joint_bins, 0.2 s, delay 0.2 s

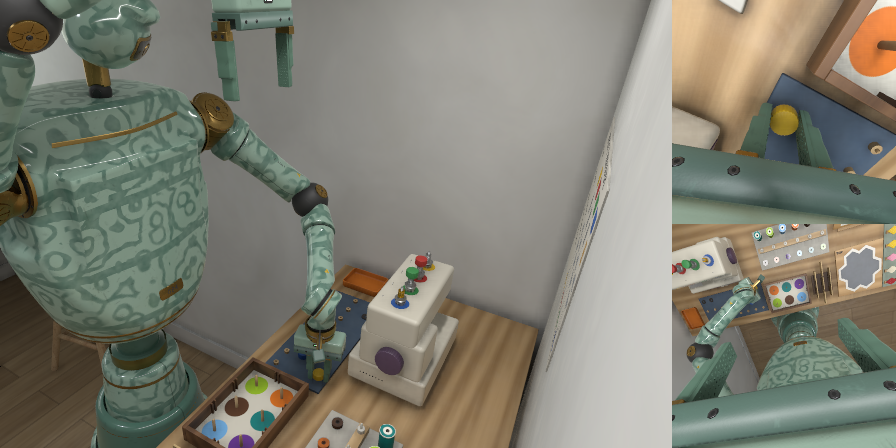R joints 149 -1 -104 57 -90 137 -172, 382 11 712, 6 0 -100, 0 -100 0, 110. L joints 46 33 -82 85 74 -81 5, 396 178 21, 1 -2 -100, -96 -27 0, 27. Torso joints 430. Base. Camera 801 -520 847, -42 78 -46, 87 50 4

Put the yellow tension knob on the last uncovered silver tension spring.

128 128 128 128 128 128 128 255 136 144 132 152 143 111 151 44 128 128 128 128
